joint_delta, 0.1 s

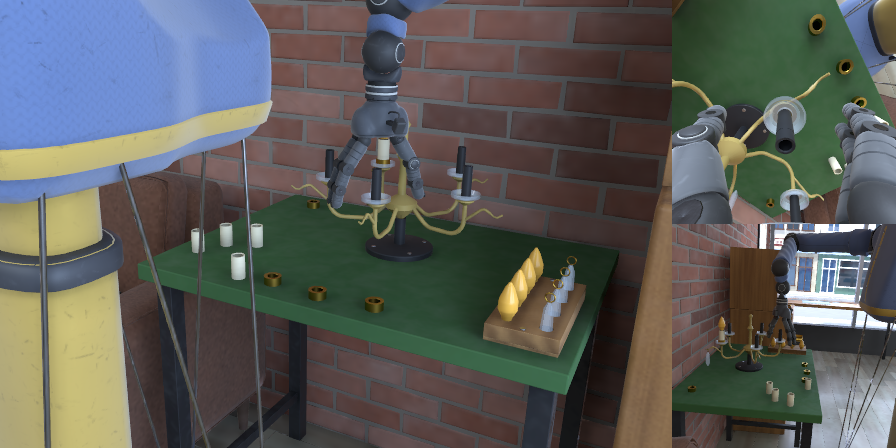R joints 94 33 -118 125 -67 -11 37, 554 -125 172, -1 0 -100, -79 61 0, 152, tips 0 -90 177, 15 88 179, -15 85 180. Torso joints 838. Base. Camera -544 -728 520, 80 51 -32, 54 -84 2

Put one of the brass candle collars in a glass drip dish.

Rt500499499i500503499m500505499 B500500500
